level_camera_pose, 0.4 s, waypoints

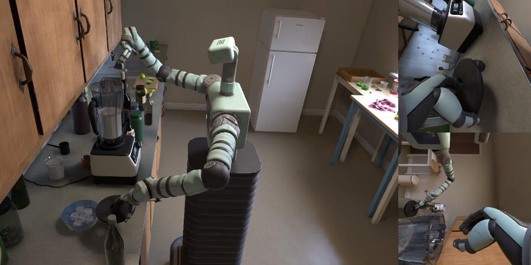R -341 460 1410, -45 65 -62, 52 -37 -77, 20, tips 12 23 105, 18 56 105, 3 56 105. L -241 917 898, -27 93 -26, 68 0 -74, 49, tips 12 -8 104, 18 -69 105, 4 -71 105. Base. Camera 1036, 4 50 87, 100 -7 0
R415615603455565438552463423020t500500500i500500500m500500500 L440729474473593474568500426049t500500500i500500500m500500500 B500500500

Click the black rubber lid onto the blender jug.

R415615603455565438552462423019i500501500 L435695488473593474568500426034t504458486i499529492m500517496
